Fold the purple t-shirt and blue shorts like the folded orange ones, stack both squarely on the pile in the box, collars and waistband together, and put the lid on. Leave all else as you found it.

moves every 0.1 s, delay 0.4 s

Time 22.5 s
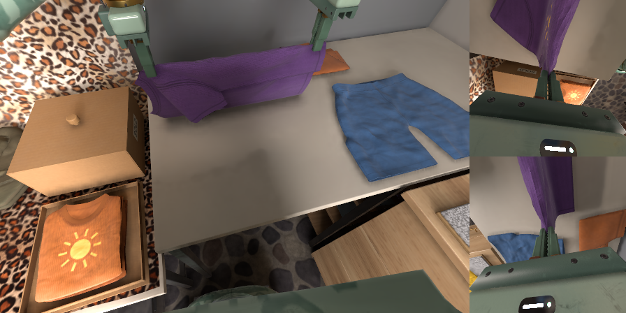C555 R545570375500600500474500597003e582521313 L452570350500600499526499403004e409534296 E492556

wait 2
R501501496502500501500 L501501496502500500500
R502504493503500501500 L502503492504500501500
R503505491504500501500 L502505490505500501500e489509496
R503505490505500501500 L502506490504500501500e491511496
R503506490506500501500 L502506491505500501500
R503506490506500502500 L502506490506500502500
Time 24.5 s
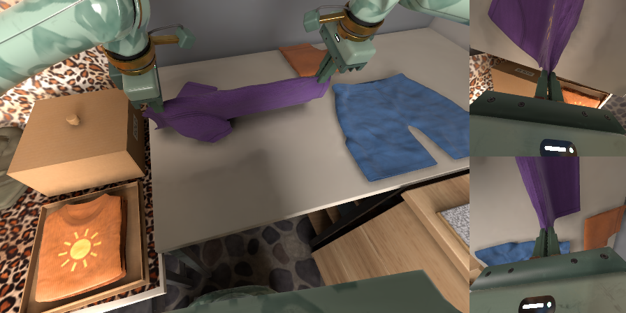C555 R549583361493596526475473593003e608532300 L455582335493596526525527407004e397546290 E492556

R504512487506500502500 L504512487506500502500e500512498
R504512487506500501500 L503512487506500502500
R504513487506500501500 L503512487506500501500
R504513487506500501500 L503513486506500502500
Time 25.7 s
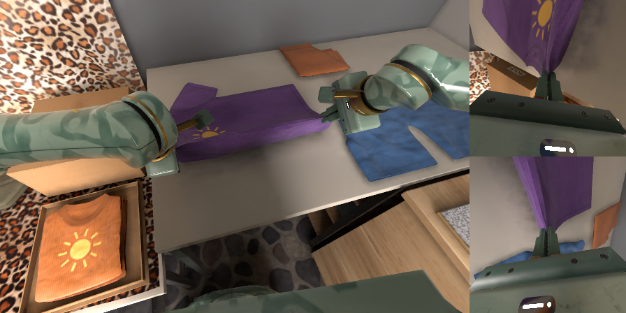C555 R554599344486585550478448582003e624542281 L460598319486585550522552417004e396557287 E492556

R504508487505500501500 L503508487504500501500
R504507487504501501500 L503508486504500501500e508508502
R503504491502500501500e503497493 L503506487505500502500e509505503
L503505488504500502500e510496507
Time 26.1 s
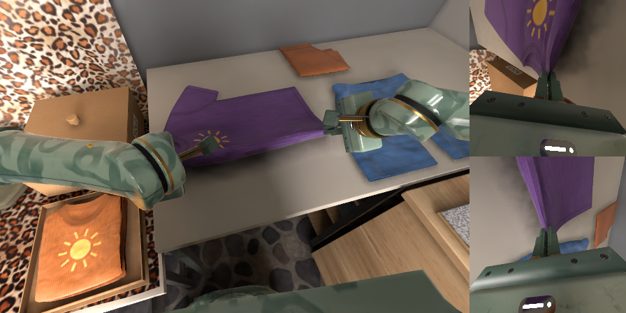C555 R555603338484581556479441578003e627544275 L462603313485581557521559422004e398560288 E492556

L502503493e507493506
L500501497e502497502
Le499499501
hold
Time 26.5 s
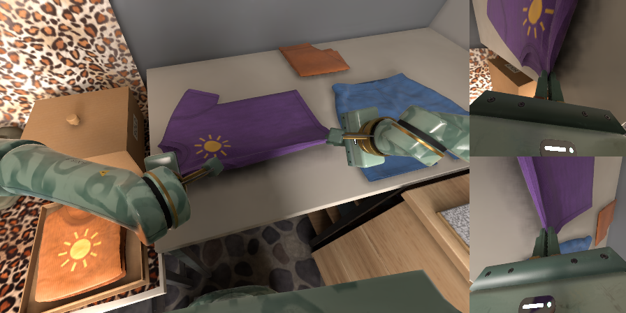C555 R556605335483579559480438576003e629544272 L463606307484577562520564426004e402561290 E492556

hold
L500499500501500500500
hold
hold
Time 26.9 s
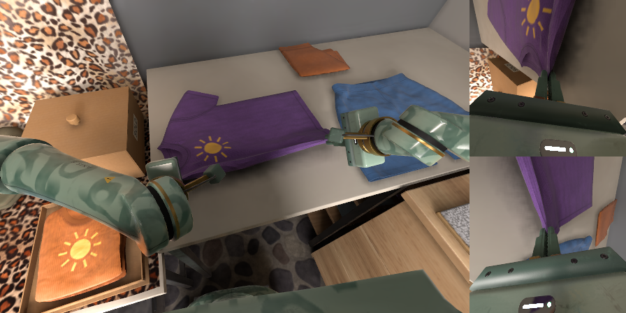C555 R556605334483579559480439576003e629544272 L463606307483577562520564426004e403560290 E492556

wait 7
R501501497499500499500 L500501497499500500500
R502503493498500499500 L501502495497500499500
R502503491497501499500 L502503494496500499500
R503504490497501499500 L502503493495500499500
R503504489496500499500 L501503492495500499500
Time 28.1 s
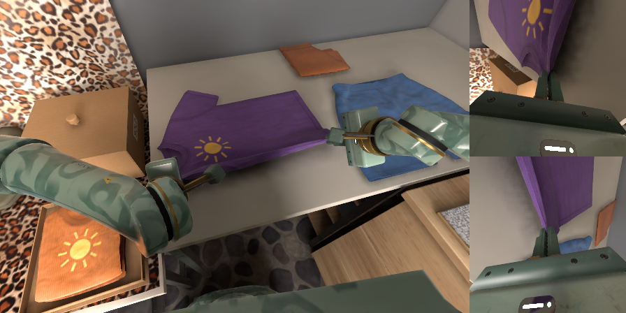C555 R556605334483579559479439576003e629544272 L463606307484577562520564426004e403560290 E492556

R503505488496500499500 L501503491495500498500
R502504489496500498500 L502503492495500498500
R502504490496500498500 L502503493495499499500
R502504492496500499500 L501503493496499499500
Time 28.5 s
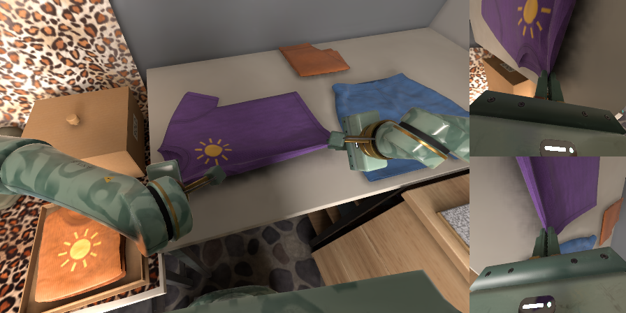C555 R557607331485582555479443579003e629544271 L464607304485581557521559422004e403561290 E492556

R503503492497500499500 L501502494497500499500
R502501495
L500500499499500500500
R500500500
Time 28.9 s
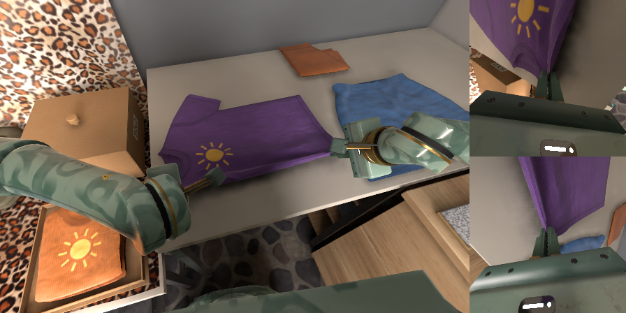C555 R558609326487585550478448582003e629544270 L465609301486585551523553418004e403561290 E492556

hold
L500500499
hold
R500500500500500500519 L500500499500500500518
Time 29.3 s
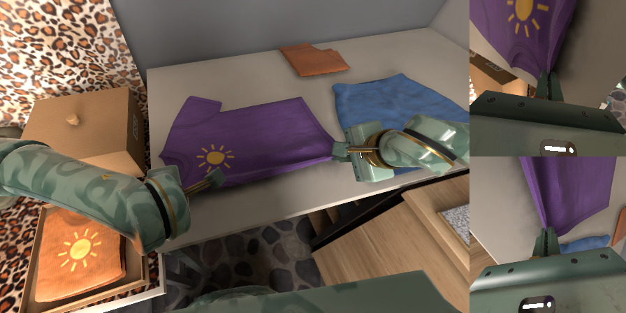C555 R559610325487586549477450583003e630543270 L465609300487586549523550417004e402561290 E492556

hold
hold
R500499499 L500499500
hold
hold
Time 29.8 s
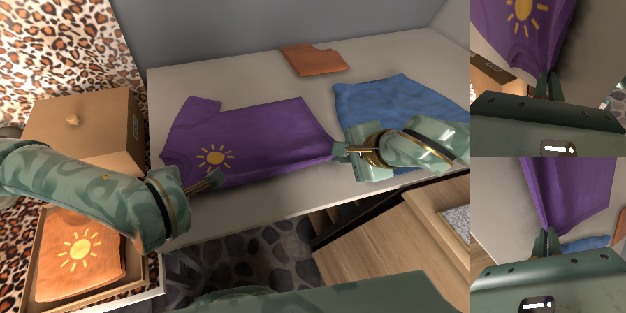C555 R559610325487586549477450583022e630544270 L465609300487586549523550417022e402562290 E492556

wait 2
R500496498499500500500 L500496497499500500500
R501492496498500500500 L501492495
R502489495498500499500 L501488494498500500500
R502489495497500499500 L501487493497500500500
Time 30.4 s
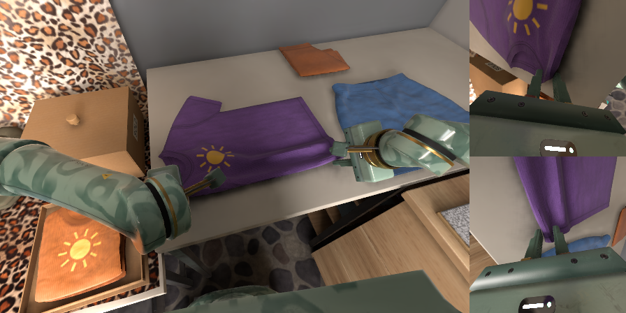C555 R559610325487586549477450583022e630544270 L465609300487586549523550417022e402561290 E492556

R501493497 L502487493497500499500
R500497499 L502488494497500499500
L501492496
hold
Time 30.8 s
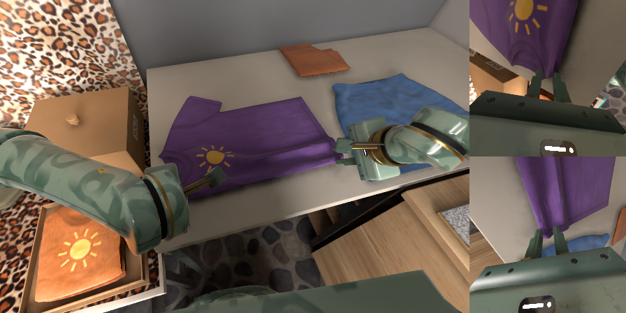C555 R559606323488588546477453585022e630542268 L466605297487588546523548415022e404556292 E492556

hold
hold
R498494505497500499513 L499495506497500499513
R497488510494500498500 L498491512494500498500
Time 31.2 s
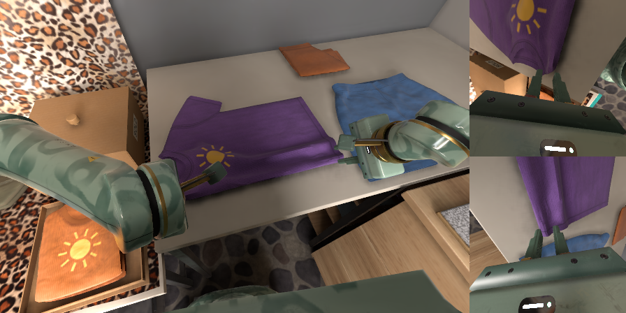C555 R560605323488588545477453585022e630542268 L466602296488589544523545414022e404552293 E492556

R496484514492500498500 L497489517492500498500e486505492
R495484515490500498500 L497489518491500497500
R495484517489500497500 L497489520491500497500
R494487518489500497500e483489529 L496491522490500497500
R493491521490500497500 L496494524490500497500
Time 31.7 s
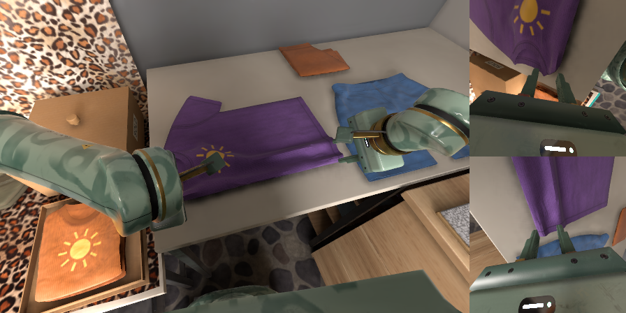C555 R559602326490591540476459588035e628541273 L466599299490592538524540411035e400553291 E492556

R493495523491500498503 L495497525491500497503
R493498524492500498500 L494499526493500498500
R493499525493500498500 L494500527494500498500
R492501526495500499500 L494501528495500498500e505508501
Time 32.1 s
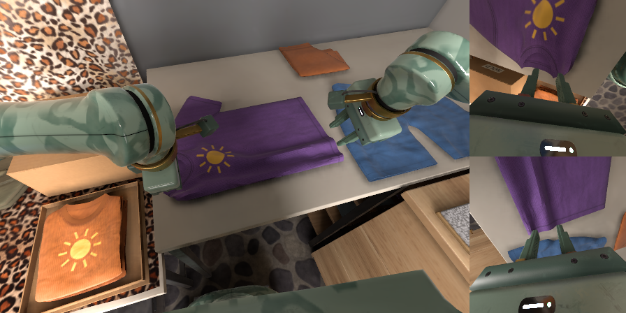C555 R556597334493597525475474593035e621537286 L464595308493597524525525406035e397554289 E492556

R492502527495500499504 L493502527495500499504e507508502
R493503526495500499500 L493503526496500499500
R493504525495500499500 L494504525496500498500
R493506524496500498500 L494505524496500499500
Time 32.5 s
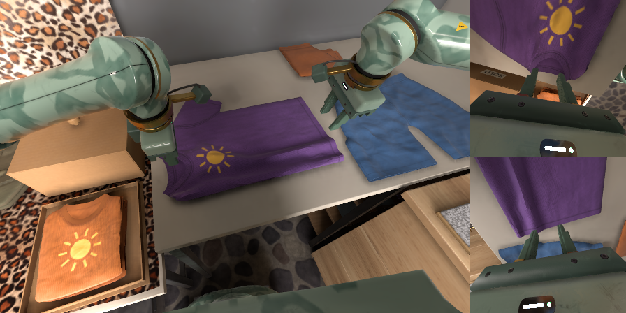C555 R553596345496599513475487596038e612536296 L461595320497599513526513404038e398556289 E492556

R493506523497500498503 L494506522496500499503
R495507520497500499500 L494507519497500499500
R495506517497500500500 L495506516498500499500
R497503510 L497503509
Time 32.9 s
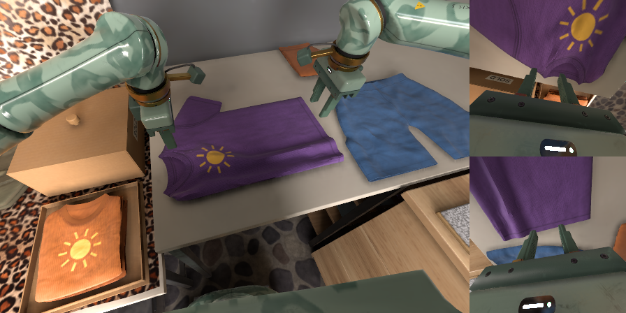C555 R550598356498600505474495597042e602536305 L458597332499600505526505404042e402558290 E492556

L499501503500500500500
hold
hold
R500504500 L500503499
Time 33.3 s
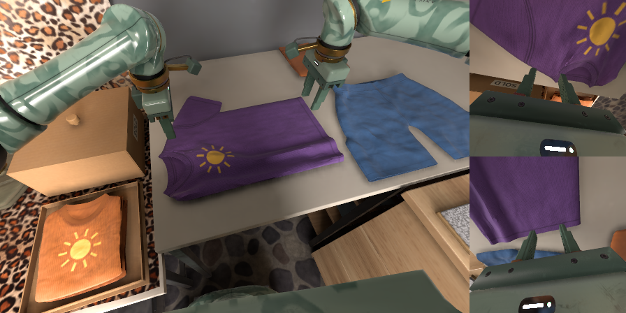C555 R548601364499600500474500597045e594537310 L456600339500600500526500403045e405559291 E492556

R500509500 L499508500
R499512500500500499500 L499512500
R499513500 L499513500
R499514500 L499514499
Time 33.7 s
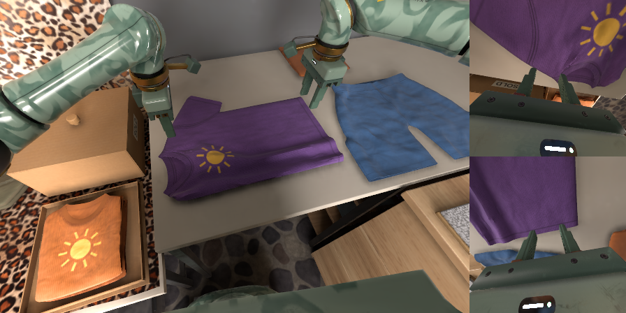C555 R548601365499600500474500597045e594537310 L456600340500600500526500403045e405560291 E492556

R499514500 L499514499e502514496
R499513500 L499512500
R499510500 L499510500
R499505499 L499505500
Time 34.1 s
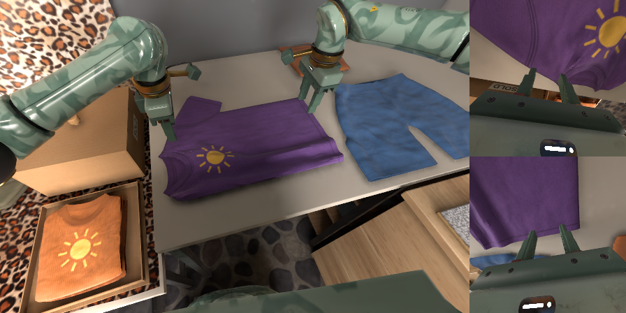C555 R548607365500600500474500597045e593540310 L455606340500600500526500403045e405564290 E492556

R500501499
hold
hold
R500500500 L500500499
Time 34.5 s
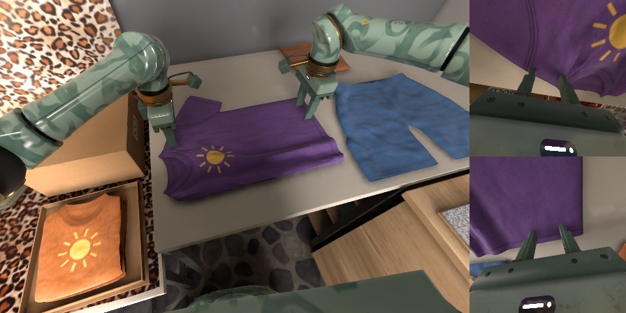C555 R547612365500600500474500597045e593542310 L455611340500600500526500403045e406567289 E492556

R500501500 L500501499
R500502499 L500502499
R500503499 L500503500
R500503500 L500503500
R500502500 L500502499
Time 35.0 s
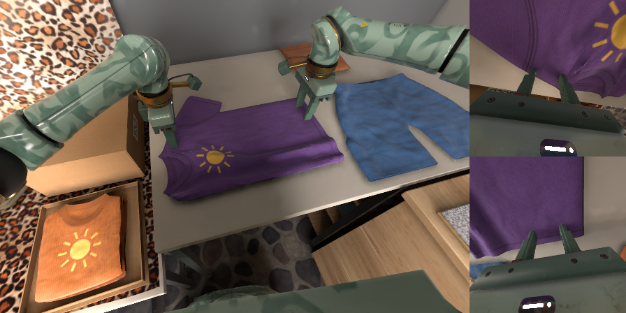C555 R547612365500600500474500597045e592542310 L455611340500600500526500403045e406568289 E492556

R500502499 L500502499
R500503499 L500503499
L500503500
R500503499
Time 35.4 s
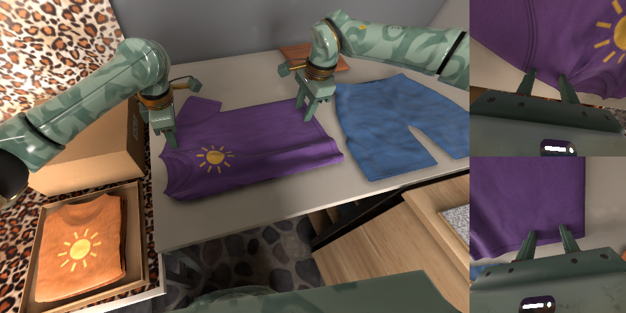C555 R547613365500600500474500597045e592543310 L455612340500600500526500403045e406569289 E492556

R500503499500500500495 L500503499500500500495
R500503498 L500503498
R501503497500500500493 L501503497500500500491
R501503497 L501503497
